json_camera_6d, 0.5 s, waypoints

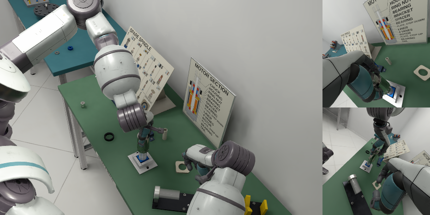R 115 233 1093, -7 70 71, -50 -64 59, 12, tips 24 35 133, 26 81 135, 9 55 93. L -70 118 1258, -8 71 69, -18 67 -71, 44, tips 22 -24 153, 34 -88 154, 9 -89 154. Base. Camera 1143, 7 -71 -70
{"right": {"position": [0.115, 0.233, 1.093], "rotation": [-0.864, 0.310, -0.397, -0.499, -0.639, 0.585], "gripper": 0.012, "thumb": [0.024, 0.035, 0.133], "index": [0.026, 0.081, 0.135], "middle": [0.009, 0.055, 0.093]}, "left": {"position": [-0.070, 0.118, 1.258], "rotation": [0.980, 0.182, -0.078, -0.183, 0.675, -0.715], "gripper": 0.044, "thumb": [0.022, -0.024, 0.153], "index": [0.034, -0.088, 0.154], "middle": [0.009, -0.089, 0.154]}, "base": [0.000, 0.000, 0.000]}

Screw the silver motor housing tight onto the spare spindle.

{"right": {"position": [0.115, 0.232, 1.092], "rotation": [-0.864, 0.311, -0.397, -0.499, -0.639, 0.586], "gripper": 0.013, "thumb": [0.024, 0.034, 0.133], "index": [0.026, 0.082, 0.135], "middle": [0.009, 0.055, 0.092]}, "left": {"position": [-0.070, 0.118, 1.257], "rotation": [0.486, 0.635, -0.601, -0.871, 0.291, -0.396], "gripper": 0.027, "thumb": [0.022, -0.040, 0.151], "index": [0.033, -0.082, 0.153], "middle": [0.009, -0.081, 0.152]}, "base": [0.000, 0.000, 0.000]}
